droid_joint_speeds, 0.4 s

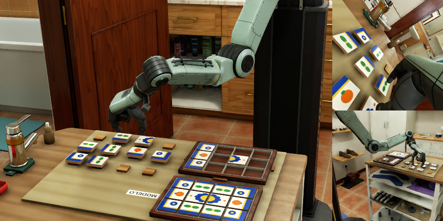R joints 25 29 77 -42 -99 46, 545 -368 62, -33 -3 -94, 6 -100 1, 37, tips 19 17 149, 19 94 150, 8 52 89, -13 49 80. Torso joints 651. Camera 1950 375 790, -84 -37 -39, -38 92 -5

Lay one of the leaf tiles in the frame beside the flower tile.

[0.09, 0.20, -0.44, -0.09, 0.08, -0.05, 0.68, 0.000, 0.000, 0.000, 0.000, 0.000, 0.000, 0.000, 0.000, 0.000, 0.000, 0.000, 0.000, 0.000]
